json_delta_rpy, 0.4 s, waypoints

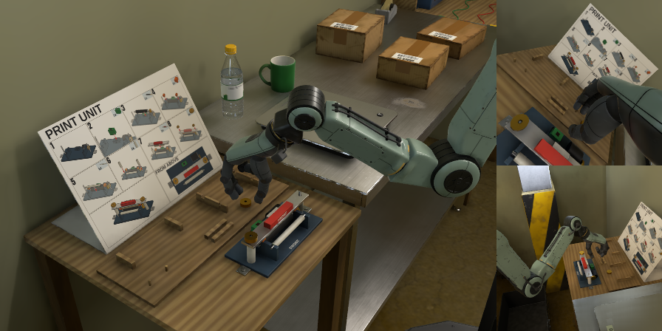R 613 -142 67, -1 0 -100, 77 -64 -1, 34, tips 19 30 149, 31 83 150, 8 83 150, -13 49 79. Base. Camera 815 840 813, -17 -81 -56, -98 22 -2

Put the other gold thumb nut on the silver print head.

{"arm": {"position": {"x": -10.1, "y": -73.5, "z": -26.0}, "rotation": {"roll": 0.0, "pitch": -0.3, "yaw": 10.5}, "grip": 0.29, "thumb": {"thumb_x": 0.3, "thumb_y": 0.0, "thumb_z": -0.4}, "index": {"index_x": 0.3, "index_y": 0.3, "index_z": 0.6}, "middle": {"middle_x": 0.0, "middle_y": -0.2, "middle_z": -0.1}, "ring": {"ring_x": 0.0, "ring_y": 0.0, "ring_z": 0.4}}, "base": {"forward": 0.9, "left": 0.0, "turn_left": 0.0}}
